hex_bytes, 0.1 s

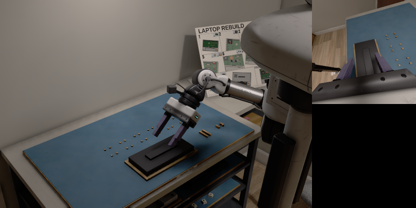R 34 639 909, -55 69 -47, -65 0 76, 63. Camera 732, 1 50 87, 100 -1 0

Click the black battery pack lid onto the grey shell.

87F762775800800800461
